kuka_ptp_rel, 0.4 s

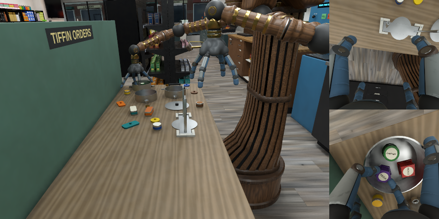R joints 29 82 -106 58 91 -72 -89, 854 -256 43, 1 0 -100, -48 88 0, 39, tips 0 -29 179, 135 0 167, 0 29 179, -134 0 167. L joints 106 79 -78 133 90 -106 169, 377 539 278, 0 0 -100, 79 -61 0, 195, tips 0 110 179, 110 0 179, 0 -110 179, -110 0 179. Torso joints 346. Base. Camera 564 1531 537, 4 -93 -38, -100 -2 -5

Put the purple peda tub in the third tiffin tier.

R: GRIP(40.7)
R: SET_thumb({thumb_x 0.0, thumb_y -3.3, thumb_z 0.7})
R: SET_middle({middle_x 0.0, middle_y 4.7, middle_z 1.5})
